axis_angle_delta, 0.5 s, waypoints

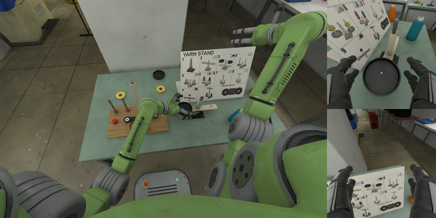R 621 -469 358, 83 -18 -53, -21 -98 0, 126, tips 18 -74 147, 18 74 147, -18 74 147, -18 -74 147. L 467 -178 81, 29 -79 -54, -94 -34 0, 115, tips 19 66 147, 18 -65 147, -18 -64 147, -18 65 147. Base. Camera 101 -10 666, 53 -6 -85, -12 -99 0

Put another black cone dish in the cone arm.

right position: 0.6 1.1 3.6; rotation: 0.17 0.03 0.99 0.3; gripper: 11.9; thumb: 0.0 0.7 0.0; index: 0.0 -0.7 0.0; middle: 0.0 -0.7 0.0; ring: 0.0 0.7 0.0
left position: -0.8 2.3 2.9; rotation: -0.30 0.94 0.17 0.2; gripper: 11.5; thumb: 0.0 -0.1 0.0; index: 0.0 0.0 0.0; middle: 0.0 -0.2 -0.1; ring: 0.0 0.1 0.0
base: 0.0 0.0 0.0
